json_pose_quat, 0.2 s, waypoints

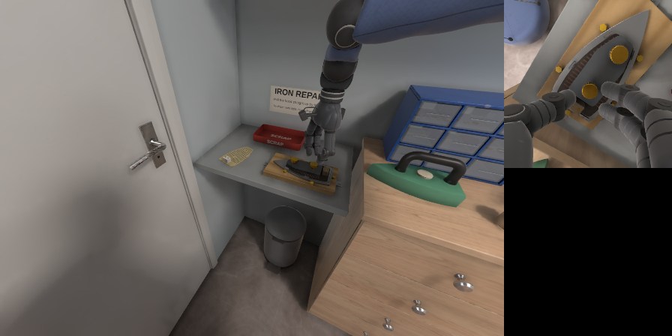R 686 -41 961, 0 0 -100, 92 40 -1, 31, tips 0 -27 177, 15 26 178, -15 26 178. Base. Camera 138 21 1301, 75 23 -62, 28 -96 0
{"arm": {"position": [0.686, -0.041, 0.961], "rotation": [0.000, -0.548, -0.837, 0.003], "gripper": 0.031, "thumb": [0.000, -0.027, 0.177], "index": [0.015, 0.026, 0.178], "middle": [-0.015, 0.026, 0.178]}, "base": [0.000, 0.000, 0.000]}

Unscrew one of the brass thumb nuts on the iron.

{"arm": {"position": [0.686, -0.041, 0.959], "rotation": [0.001, -0.545, -0.839, 0.004], "thumb": [0.000, -0.028, 0.177], "index": [0.015, 0.027, 0.178]}, "base": [-0.001, 0.001, 0.000]}
